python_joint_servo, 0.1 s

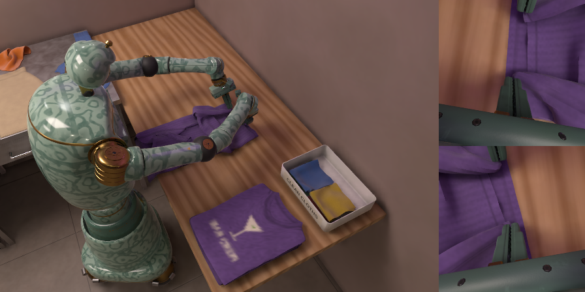R joints 82 5 -66 43 99 -84 -41, 673 -19 837, 14 39 -91, 98 7 19, 2. L joints 79 19 -66 55 103 -84 -39, 670 105 833, 16 -39 -91, -98 1 -18, 2. Torso joints 254. Base. Camera 119 -980 1984, 26 59 -77, 89 -45 -3
right.servo_j([1.431, 0.080, -1.150, 0.749, 1.736, -1.461, -0.707])
right.gripper.move(0.002)
left.servo_j([1.384, 0.324, -1.148, 0.966, 1.789, -1.472, -0.677])
left.gripper.move(0.002)
torso.move(0.254)
base.move(0.000, 0.000, 0.000)

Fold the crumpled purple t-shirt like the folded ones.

right.servo_j([1.421, 0.089, -1.150, 0.763, 1.702, -1.409, -0.666])
right.gripper.move(0.001)
left.servo_j([1.379, 0.330, -1.149, 0.987, 1.761, -1.442, -0.649])
left.gripper.move(0.000)
